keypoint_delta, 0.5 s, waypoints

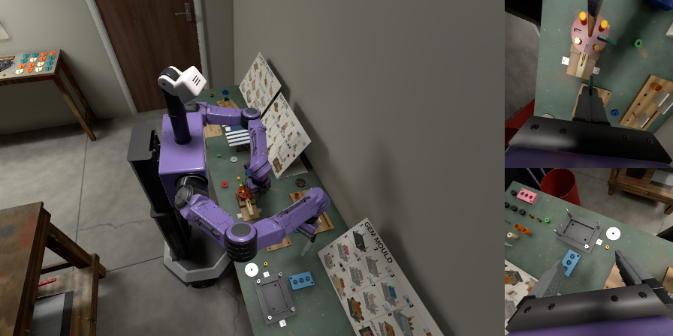R 195 967 405, -33 83 -45, -80 0 60, 94. L 65 1008 649, 1 100 0, 91 -1 42, 4. Base. Camera 1171, 3 78 63, 100 -4 0

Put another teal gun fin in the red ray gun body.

R500500501500499500500499500 L457530539495501496501500504
